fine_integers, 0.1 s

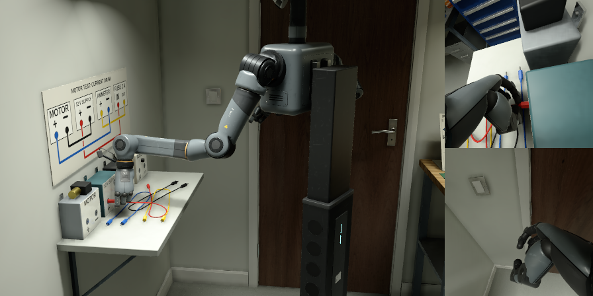R 467 -299 1114, 56 34 -76, 37 -92 -14, 11, tips 18 27 108, 26 65 109, 6 44 75, -13 40 67. L 461 545 962, 42 -14 -90, 74 -52 43, 0, tips 14 -43 106, 25 -55 108, 6 -44 64, -13 -41 58. Base. Camera -849 1543 1611, 61 -75 -27, -78 -63 -1
46736,-29901,111396,-26922,-4462,-9355,1109,1750,2718,10787,2563,6536,10903,560,4417,7492,-1311,4030,6679,46066,54498,96218,24420,13149,4391,0,1411,-4304,10558,2471,-5519,10759,560,-4405,6448,-1338,-4114,5782,0,0,0

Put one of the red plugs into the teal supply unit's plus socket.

46737,-29902,111407,-26922,-4462,-9357,1122,1740,2709,10788,2549,6562,10935,560,4419,7503,-1312,4030,6731,47591,54861,96419,24471,12983,4526,0,2132,-5926,9537,2367,-3775,9577,560,-4504,6295,-1330,-4155,5742,5,0,-2
